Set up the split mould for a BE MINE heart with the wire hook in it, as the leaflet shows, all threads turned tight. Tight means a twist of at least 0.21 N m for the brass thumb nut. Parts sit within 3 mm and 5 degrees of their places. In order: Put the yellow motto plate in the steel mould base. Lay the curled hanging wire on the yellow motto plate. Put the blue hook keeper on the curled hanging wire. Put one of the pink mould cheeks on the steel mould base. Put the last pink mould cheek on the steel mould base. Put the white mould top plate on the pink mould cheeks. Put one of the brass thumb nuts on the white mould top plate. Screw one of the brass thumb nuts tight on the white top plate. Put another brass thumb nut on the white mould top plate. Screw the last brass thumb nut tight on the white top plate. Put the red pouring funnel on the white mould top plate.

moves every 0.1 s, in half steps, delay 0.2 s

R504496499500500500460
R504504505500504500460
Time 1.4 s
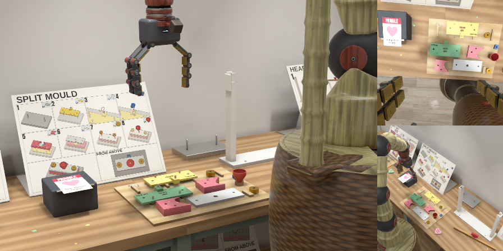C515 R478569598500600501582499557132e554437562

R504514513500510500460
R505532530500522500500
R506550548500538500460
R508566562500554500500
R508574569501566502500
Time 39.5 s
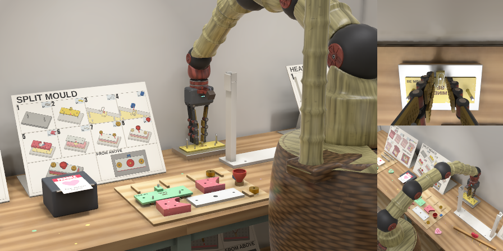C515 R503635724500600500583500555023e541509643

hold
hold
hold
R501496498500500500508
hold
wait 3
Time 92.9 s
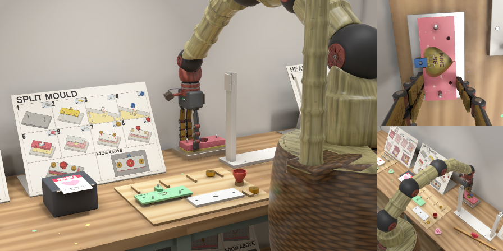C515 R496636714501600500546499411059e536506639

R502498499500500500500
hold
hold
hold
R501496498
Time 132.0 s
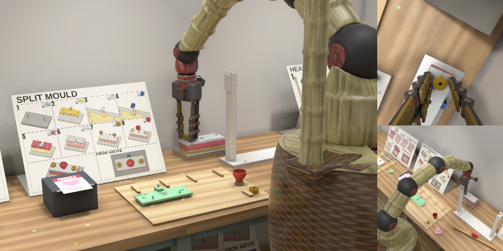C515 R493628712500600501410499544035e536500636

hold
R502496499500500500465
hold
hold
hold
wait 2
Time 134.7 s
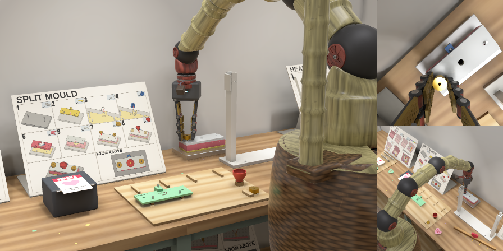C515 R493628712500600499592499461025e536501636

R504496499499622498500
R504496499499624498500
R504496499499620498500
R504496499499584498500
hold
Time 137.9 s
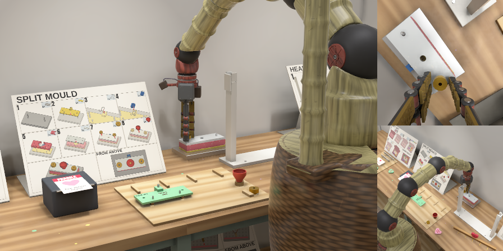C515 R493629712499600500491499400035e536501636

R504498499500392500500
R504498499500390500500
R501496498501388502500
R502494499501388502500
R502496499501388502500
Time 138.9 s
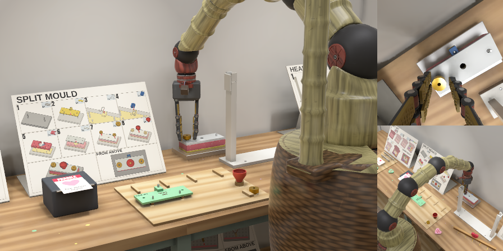C515 R493628712501600500599499517035e535501636

R502496499500390500500
R502498499500390500500
R502496499501390502500
R501496498501388502500
R501496498501388502500
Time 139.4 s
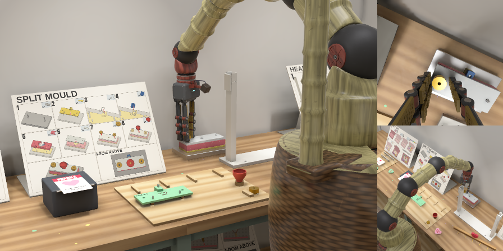C515 R493629712501600500540499592035e535501636

R501496498500390500500
R502496499500390500500
R499496498501390502500
R501496498501390502500
R501496498501402502500
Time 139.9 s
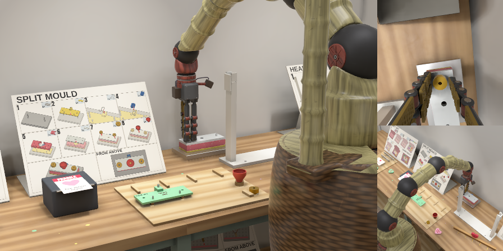C515 R493628712501600501445500583035e536501636

R502496499501440502500
hold
R502496499502498499500
R501496498
hold
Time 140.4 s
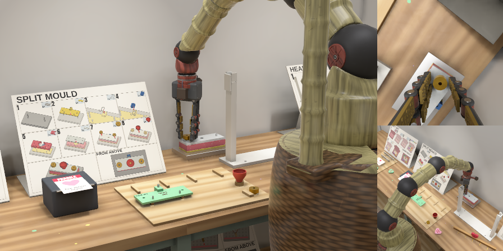C515 R493628712499600501409499541035e536500636

R501496498500500500465
hold
hold
hold
hold
hold
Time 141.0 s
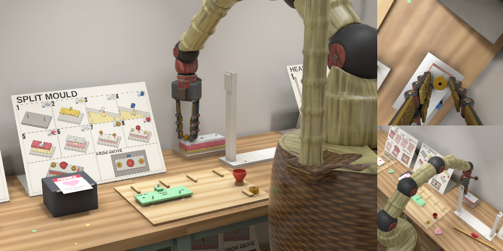C515 R493628712500600501409499541030e536500636

hold
hold
R503496497500516500500
R504496499500558500500
R504498499500598500500
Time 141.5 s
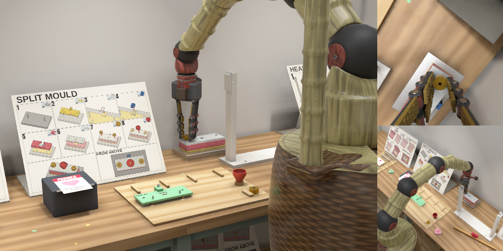C515 R493628712500600501409499542025e536500636

R504498499500618500500
R504498499500622500500
R504498499498622499500
R504498499498622499500
R504498499500622500500
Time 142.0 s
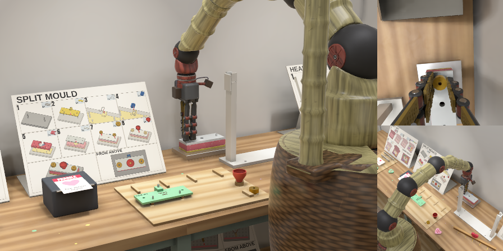C515 R493628712500600501477499597025e535500636

R504498499500622500500
R504498499499622498500
R504498499499624498500
R504498499499624498500
R504498499500622500500
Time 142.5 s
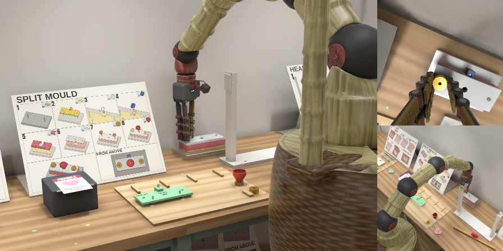C515 R493628712501600500576499565024e535501636

R504498499500622500500
R504498499499622498500
R506498498498622499500
R506498498498622499500
R506498498499622498500
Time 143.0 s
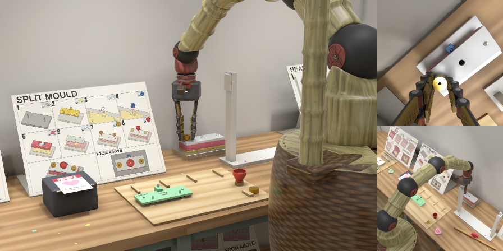C515 R493628712500600499593500463024e536501636

R506498498499622498500
R506498498499622498500
R506498498498608499500
R506498498498564499500
hold
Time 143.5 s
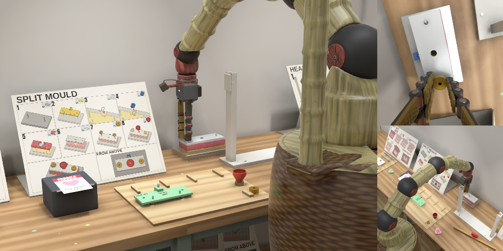C515 R493628712499600500511500401024e536500636

R505498496498504499500
hold
hold
R504496499500500500500
hold
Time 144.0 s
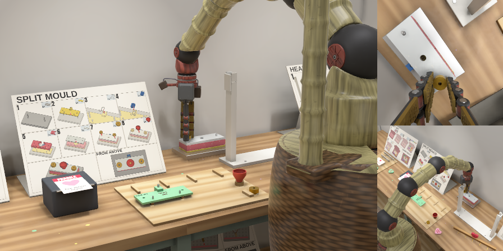C515 R493628712499600500491500400024e536500636

hold
hold
R504496499500498500510
hold
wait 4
R499496498500492500500
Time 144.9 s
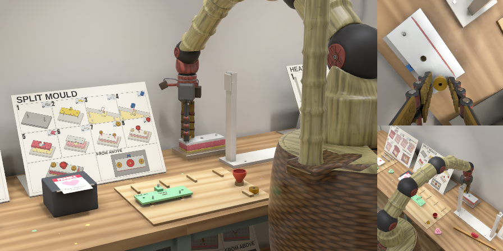C515 R493628712499600500491500400035e536500636

R501498498500450500500
R505498496500406500500
R506496498500382500500
R504496499500378500500
R502496499500378500500
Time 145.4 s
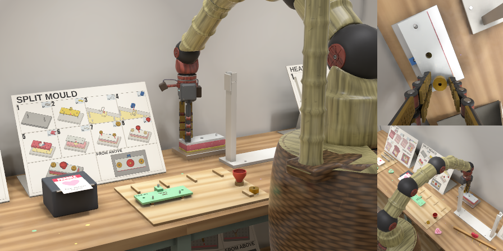C515 R493629712500600499535499406035e536501636

R501496498501378502500
R502496499501378502500
R504496499501378502500
R502496499500378500500
R502496499500378500500
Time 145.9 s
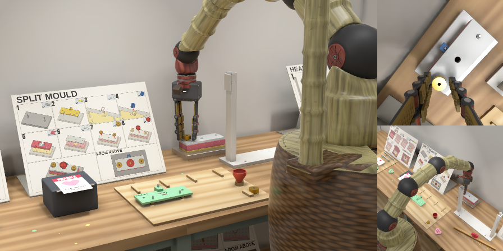C515 R493629712501600499599499488035e536501636

R500498500501378502500
R502498499501378502500
R502496499502378501500
R501496498502378501500
R501496498501378502500
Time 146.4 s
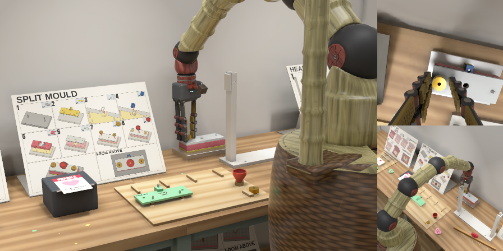C515 R493629712501600500557500582035e535501636

R502496499500378500500
R500496500500378500500
R499496498501378502500
R501496498501380502500
R503496497502388501500
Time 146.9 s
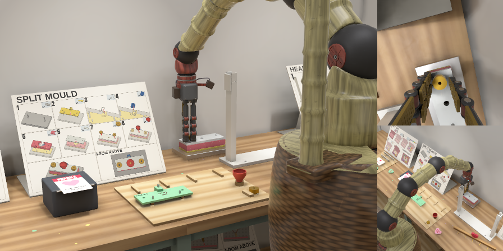C515 R493629713501600501453500588035e535501636

R501496498502426499500
R501496498500470500500
hold
hold
R502496499500500500465
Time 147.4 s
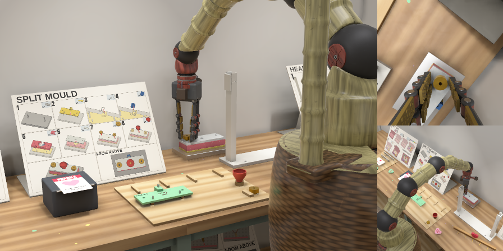C515 R493628712500600501409500541035e536500636

hold
hold
hold
hold
hold
hold
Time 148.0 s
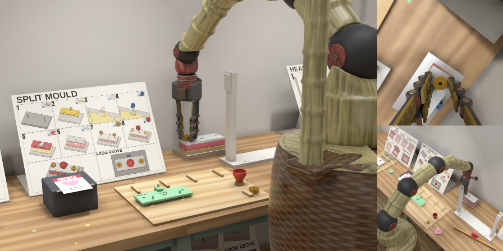C515 R493628712500600501409500541027e536501636

hold
hold
hold
R503496497500508500500
R504496499500550500500
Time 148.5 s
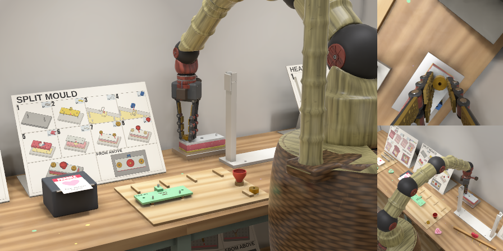C515 R493629712500600501409499541025e536500636

R504496499500594500500
R504496499500616500500
R504496499499622498500
R504496499499622498500
R504496499500622500500
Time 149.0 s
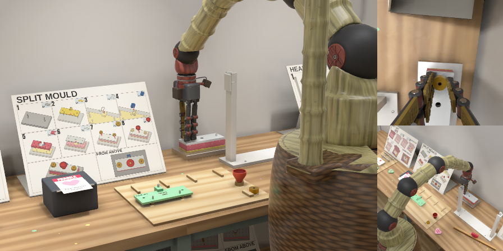C515 R493629712500600501463499593025e535500636

R504496499500622500500
R504496499500622500500
R504496499500622500500
R504496499500622500500
R504496499500622500500
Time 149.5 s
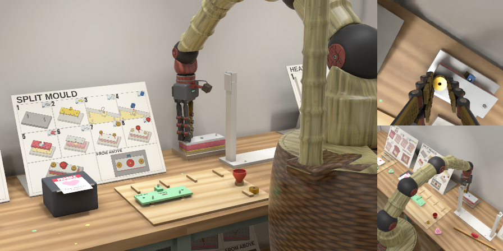C515 R493629712501600500565499576025e535501636

R504496499498622501500
R504496499498622499500
R504496499499624498500
R504496499501624498500
R504496499499622498500
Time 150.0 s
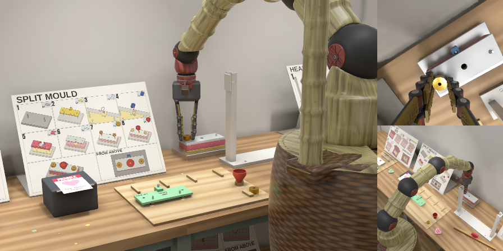C515 R493629712500600499597499477025e536501637

R504496499499622498500
R504496499499622498500
R504496499499622498500
R504496499499614498500
R504496499500574500500
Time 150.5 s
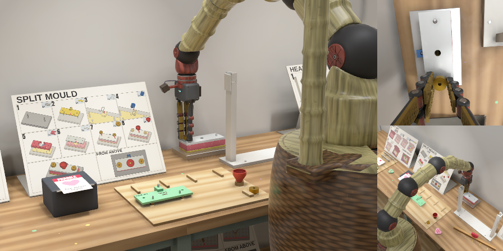C515 R493629712499600499525499403025e536501636

hold
R504496499500504500500
hold
R504496499499500498510
hold
hold
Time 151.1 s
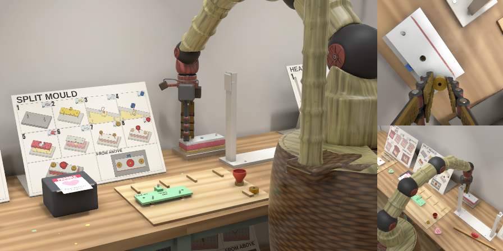C515 R493629712499600499491499400025e536501636

R504496499500498500500
hold
hold
R501496498500492500500
R501496498500452500500
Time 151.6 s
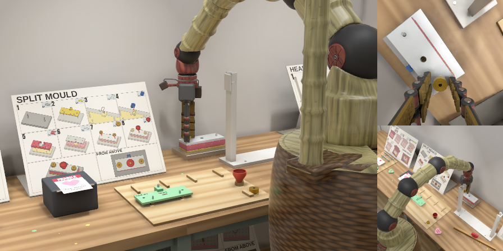C515 R493629712499600499492499400035e536501636

R501496498501408502500
R501496498501382502500
R504496499500378500500
R504496499500378500500
R502496499501378502500
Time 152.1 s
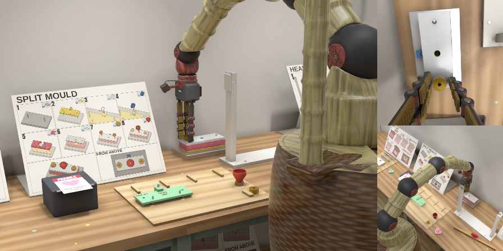C515 R493629712500600499563499422035e536501636

R502496499501378502500
R502496499501378502500
R502496499501378502500
R502496499502378501500
R502496499502378499500
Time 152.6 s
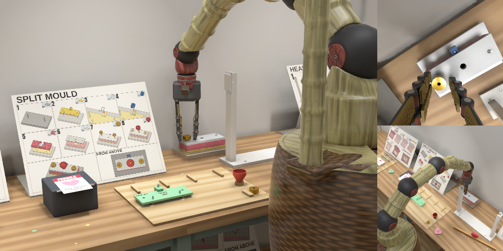C515 R493629712501600499598500520035e536501636

R502496499500378500500
R502496499500378500500
R502498499501380502500
R499496498501380502500
R501496498501378502500
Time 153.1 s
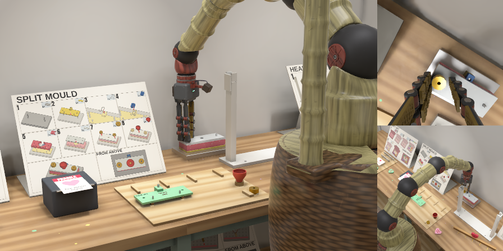C515 R493629713501600500528499596035e535501636

R501496498501378502500
R501496498502378501500
R499496498502378501500
R501496498500386500500
R501498498500426500500
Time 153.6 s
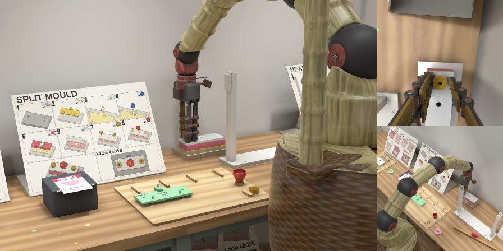C515 R493628712500600501428499569035e536500636

R502496499
hold
R502496499500500500500
hold
hold
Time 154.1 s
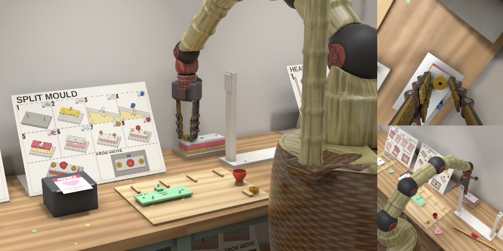C515 R493628712500600501409499542035e536500636

R501496498500500500465
hold
hold
hold
hold
hold
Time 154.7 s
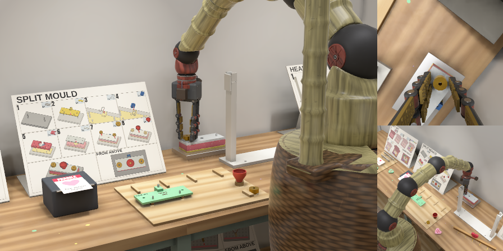C515 R493629712500600501409500542032e536501636

hold
hold
hold
hold
R504496499500508500500
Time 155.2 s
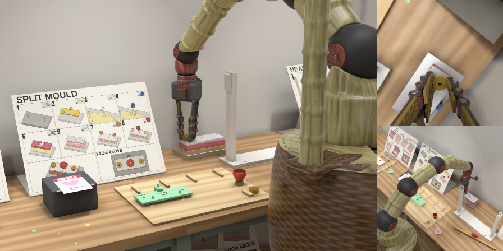C515 R493629712500600501409499542025e536500636

R504496499500550500500
R504496499500594500500
R504496499500618500500
R504496499499620498500
R504496499499622498500
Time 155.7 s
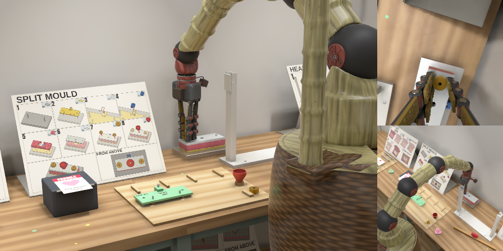C515 R493629712500600501444499583025e536500636

R504496499499622498500
R504496499500622500500
R504496499500622500500
R504496499499622498500
R504496499499622498500
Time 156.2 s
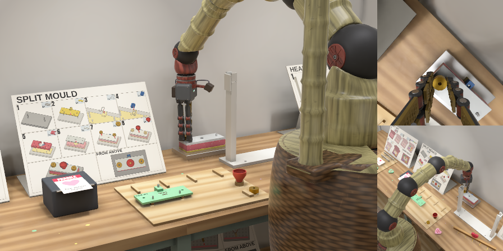C515 R493629712501600500548499588025e535501636

R504496499499622498500
R504496499500622500500
R504496499500622500500
R506496498499622498500
R504496499499622498500
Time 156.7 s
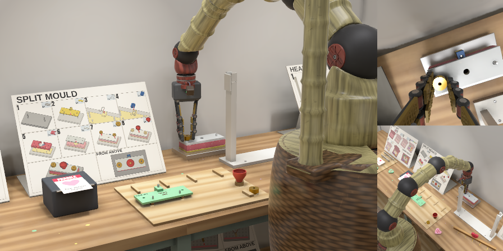C515 R493629712501600499600499499025e535501636

R504496499499622498500
R504496499499624498500
R506496498498624499500
R506496498498622499500
R506496498498614499500
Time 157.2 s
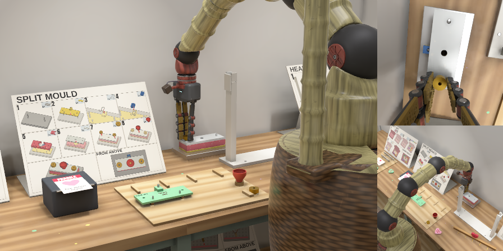C515 R493629712499600500544500410024e536501636

R506496498499574498500
hold
R506496498498504499500
hold
hold
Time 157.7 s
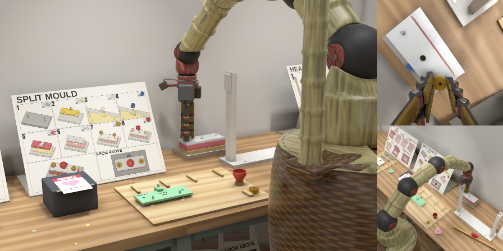C515 R493629712499600500491500400024e536500636

R504496499500500500500
hold
hold
hold
R504496499500498500510
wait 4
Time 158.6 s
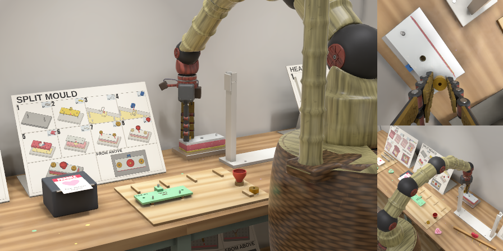C515 R493629712499600500491500400031e536501636

R499498498500500500500
R499498498500498500500
R501496498499464498500
R503494497500420500500
R506496498500396500500
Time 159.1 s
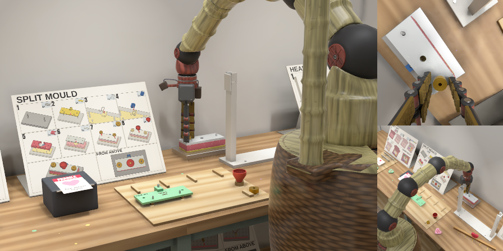C515 R493629712499600499500499400035e536501636

R506496498500390500500
R504496499500390500500
R502496499501388502500
R502496499501388502500
R502496499501390502500
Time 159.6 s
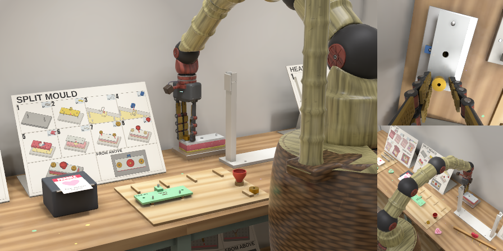C515 R493629712500600499582499443035e536501637

R502496499500390500500
R502496499500390500500
R500496500501388502500
R502496499501388502500
R501496498502390501500
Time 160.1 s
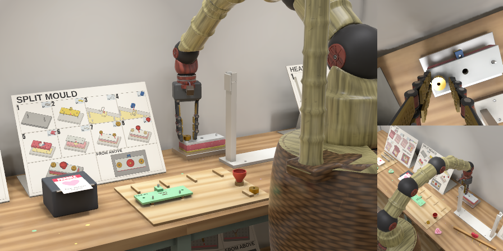C515 R493629712501600499593499538035e535501636

R501496498502390499500
R501496498500390500500
R502498499500390500500
R502498499501390502500
R502496499501388502500
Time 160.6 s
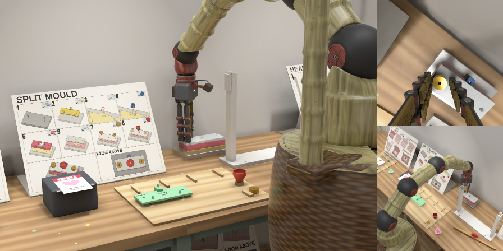C515 R493629712501600500519499598035e535501636

R501496498501388502500
R501496498500390500500
R499496498500390500500
R499496498501392502500
R501496498501424502500
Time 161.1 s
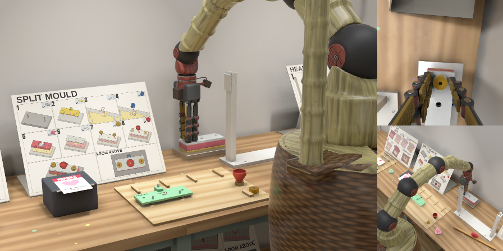C515 R493629712500600501428500570035e535501636

hold
R502496499500494500500
hold
R502498499500500500465
hold
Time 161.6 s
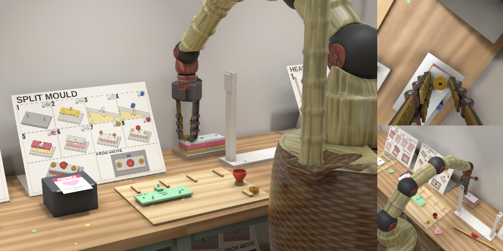C515 R493629712500600500409500542035e536501636

hold
hold
R501496498
hold
hold
hold
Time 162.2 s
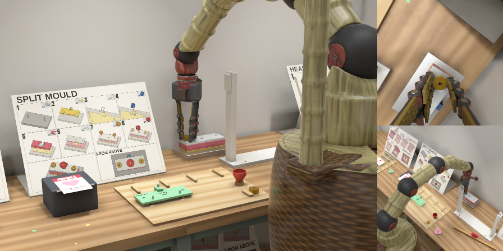C515 R493629712500600500409500542026e536501636

hold
hold
R504496499500502500500
R504496499500538500500
R504496499500586500500
